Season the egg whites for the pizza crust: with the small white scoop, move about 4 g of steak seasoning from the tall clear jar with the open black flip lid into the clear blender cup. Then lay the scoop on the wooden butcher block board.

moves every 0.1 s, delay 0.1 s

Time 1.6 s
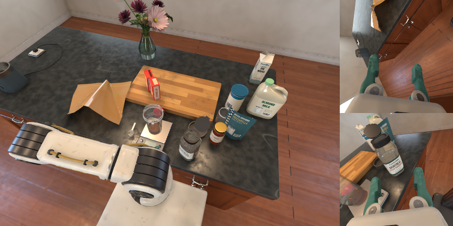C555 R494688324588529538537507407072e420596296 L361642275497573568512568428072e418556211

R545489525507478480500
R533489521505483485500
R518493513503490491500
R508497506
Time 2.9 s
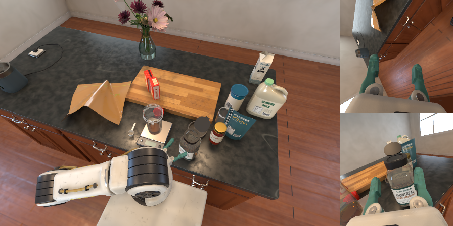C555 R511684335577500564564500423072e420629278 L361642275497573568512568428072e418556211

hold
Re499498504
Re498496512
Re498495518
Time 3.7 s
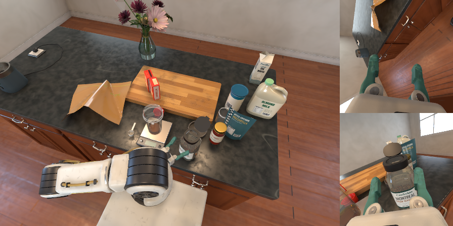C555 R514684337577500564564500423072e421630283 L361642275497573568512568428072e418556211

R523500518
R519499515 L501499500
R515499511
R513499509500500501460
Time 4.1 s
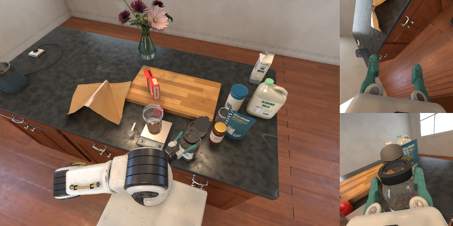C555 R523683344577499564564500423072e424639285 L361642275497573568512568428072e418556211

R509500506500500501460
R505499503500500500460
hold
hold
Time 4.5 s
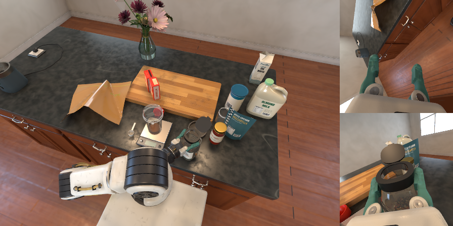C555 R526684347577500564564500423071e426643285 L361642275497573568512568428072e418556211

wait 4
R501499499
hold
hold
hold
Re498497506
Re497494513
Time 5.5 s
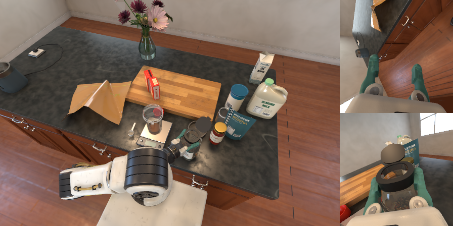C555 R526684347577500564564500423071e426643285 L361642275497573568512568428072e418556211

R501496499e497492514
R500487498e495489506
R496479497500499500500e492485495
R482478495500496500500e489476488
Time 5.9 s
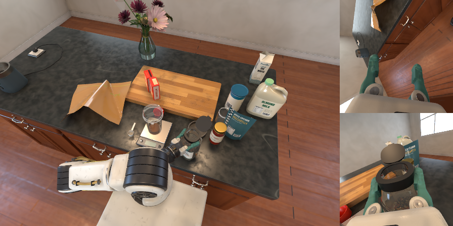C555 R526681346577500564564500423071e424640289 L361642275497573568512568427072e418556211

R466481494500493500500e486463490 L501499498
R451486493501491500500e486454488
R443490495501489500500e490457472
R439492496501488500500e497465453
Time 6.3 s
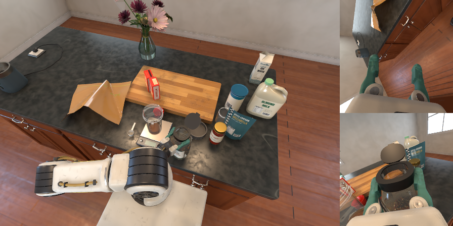C555 R510674344571501571571500429071e419626284 L361642275497573568512568428072e418556211

R438493498501487500500e505475446
R439495502501486500500e509482451
R438496508501485500500e512489456
R438498514501484500500e512496465
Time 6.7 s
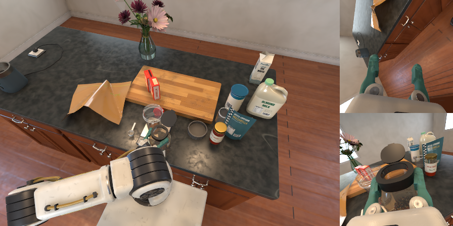C554 R485672345557501582582500443071e420613266 L361642275497573568512568428072e418556212

R439499518501484500500e512503470
R438500519501483500500e510506477
R438499518500483500500e508506484
R437499518500483500500
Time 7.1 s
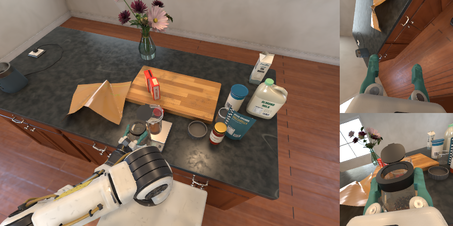C555 R460672352538501593593500462071e424613254 L361642275497573568512568428072e418556211

R438498518500483500500
R438499518500483500500
R439500519500483500500
R443501520501483500500
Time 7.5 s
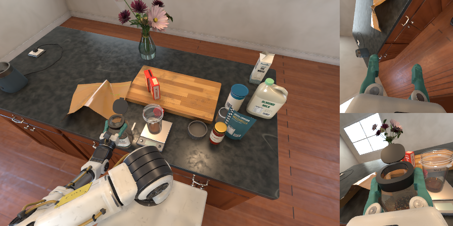C555 R435671359516501599599501484071e426616252 L361642275497573568512568428072e418556211

R445502521500483500500
R449503521500484500500
R451504521500485500500
R452504522500485500500
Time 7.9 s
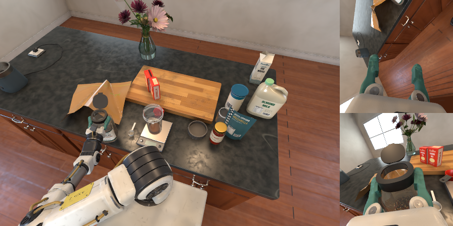C555 R414673368495501600600501505071e426624254 L361642275497573568512568428072e419556211

R453504523500485499500
R457506521500486499500
R465509517500488500500
R479515511500492500500e500515520
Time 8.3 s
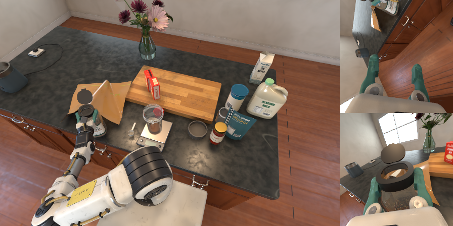C555 R397675376478501598598501522070e426634261 L361642275497573568512568428072e419556211

R492518506e498507518
R499516502
R500510500
R501504499
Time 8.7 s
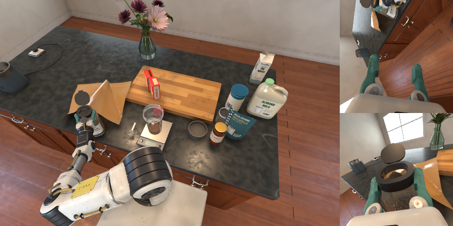C555 R392682380472500596596501528071e426638267 L361642275497573568512568428072e419556211

hold
hold
hold
hold
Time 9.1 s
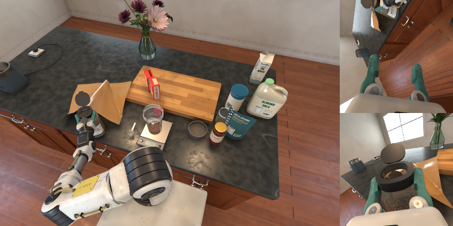C555 R391683380471501596596501528071e426639268 L361642275497573568512568428072e419556211

hold
R501499499500500500510
hold
hold
hold
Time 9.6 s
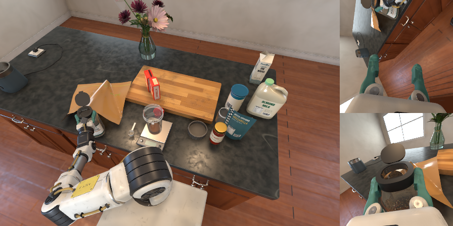C555 R391683380471501596596500529071e426639268 L361642275497573568512568428072e419556211

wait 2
R502499498
R504500494e499496497
R505500487e499493493
R507500479e501492486
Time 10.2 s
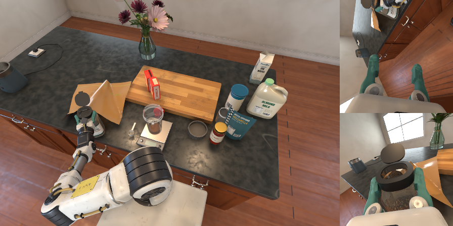C555 R392684379471501596596501529072e426638268 L361642275497573568512568428072e419556211

R509498473
R510495469
R512490469500501499460
R516482474498503495460
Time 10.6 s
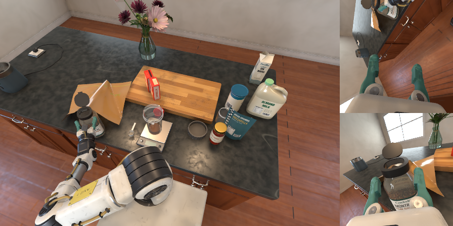C555 R395683369471501596596501529072e427635259 L361642275497573568512568428072e418556211

R519473486496505489460
R522466510493509482500
R525463531490511476468
R527464545486510471500
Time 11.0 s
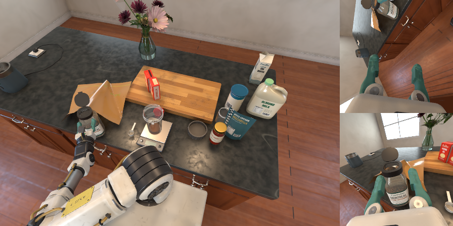C554 R401674364478510597597488523037e427624252 L361642275497573568512568428072e418556212

R527468549483507467500e482460536
R527474552480503464500e483454553
R526482553478497463500e487451566
R526491554475490461500e498450577
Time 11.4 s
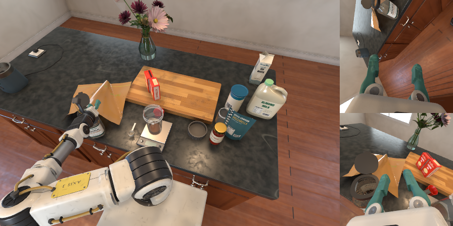C554 R411663383498536593585451521030e420607265 L361643275497573568512568428072e418556211

R523500551473483462500e509455581
R520510546473476465500
R517520537474471469500
R516528527475466473500e531486569
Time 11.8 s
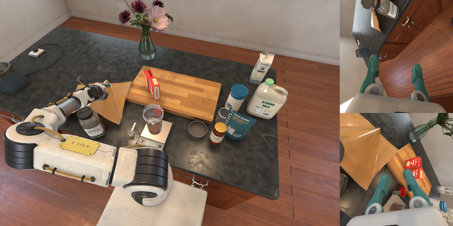C555 R420662404509565575542429556030e422589296 L361642275497573568512568428072e418556211

R516536517475462476500e531498560
R517543507476460479500e530507552
R519548497478458482500e529511544
R522552487478457485500e528515539
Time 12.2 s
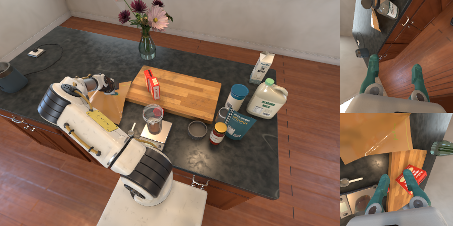C555 R427676412505585552482449584030e434588320 L361642275497573568512568428072e418556211

R524554478478457487500
R526553471479457490500
R526550467481460493500
R525545464482464495500
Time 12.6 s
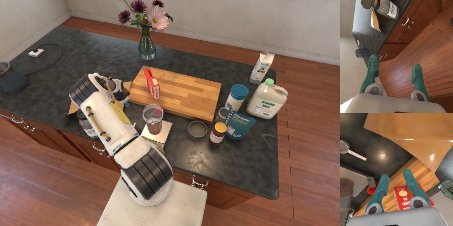C555 R437698406500597526427482567030e445594335 L361642275497573568512568428072e418556211

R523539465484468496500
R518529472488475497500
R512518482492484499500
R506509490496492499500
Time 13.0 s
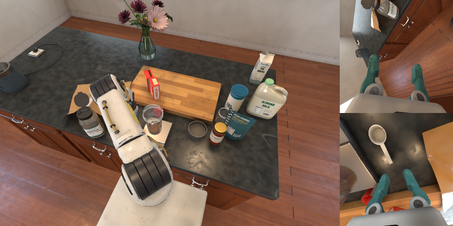C555 R446714393500600504405499530030e452601341 L361642275497573568512568428072e418556211

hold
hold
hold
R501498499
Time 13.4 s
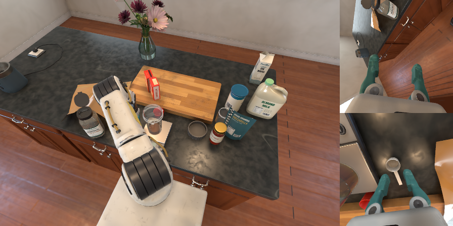C555 R448717391500600500403500523030e453603342 L361642275497573568512568428072e418556211

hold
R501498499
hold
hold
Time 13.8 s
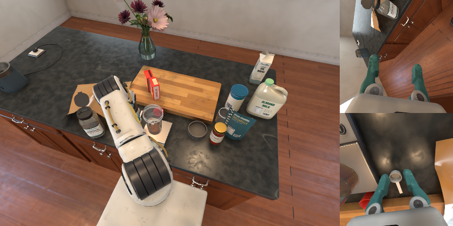C555 R448717391500600500403500523030e453603342 L361642275497573568512568428072e418556211

R503497506503500500497
R506497516506499499500
R509497527510499498500
R511499533513499497500
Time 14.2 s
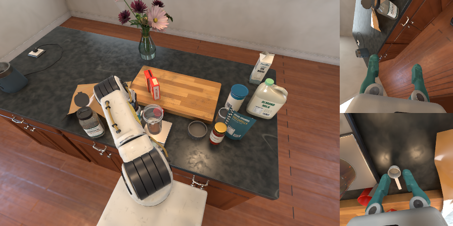C555 R449716394501600504403500523027e454603343 L361642275497573568512568428072e418556211

R511503532513499497500
R511508527511499498500
R510513521508499499500
R508515516506500499500
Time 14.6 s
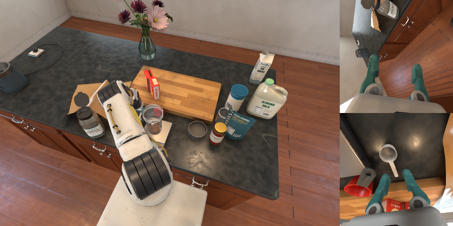C555 R453719408505598521402500521027e455609343 L361642275497573568512568428072e418556211

R506515509
R503513503502500500473
R501508500
hold
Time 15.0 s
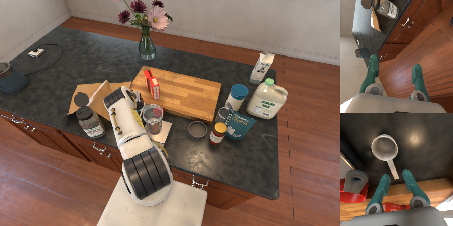C555 R455725412505597524402500521027e457618344 L361642275497573568512568427072e418556211

hold
hold
hold
hold
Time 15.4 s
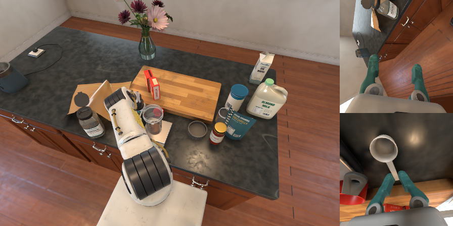C555 R455725412505597525402500521008e457619344 L361642275497573568512568428072e418556211

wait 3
R499489497
R498481496501502500500
R497478493501510499500
R498483488500519499500
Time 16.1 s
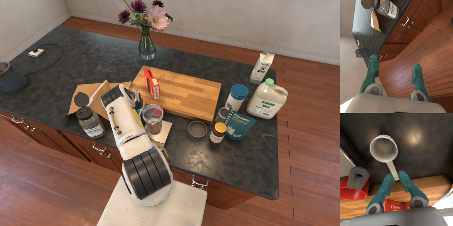C555 R454721411506596526403499523008e456615343 L361642275497573568512568427072e418556211

R499488482500531499500
R499492477500540500500
R498493474500547500500
R497494473500550500500
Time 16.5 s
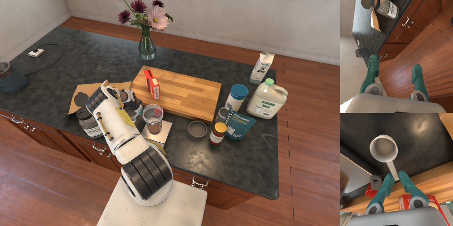C555 R453717404516597520423500564008e446611338 L361642275497573568512568427072e418556211

R497495472500551500500
R496497471500551500500
R495499470500551500500
R494502469499551500500
